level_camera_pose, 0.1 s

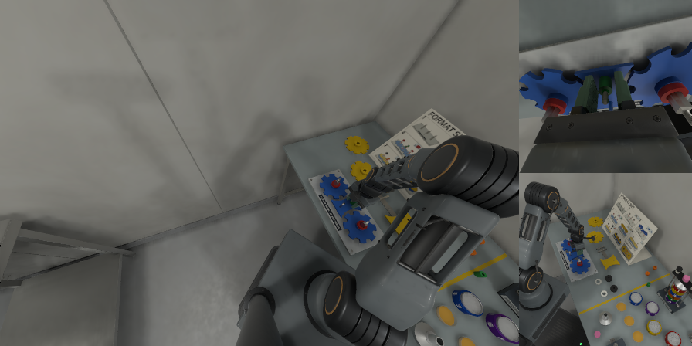R 407 699 282, 0 100 0, 32 0 -95, 29. Base. Camera 1600, 0 86 52, 100 0 0
R602675320500600500532500405029 B500500500

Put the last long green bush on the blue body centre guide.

R602674320
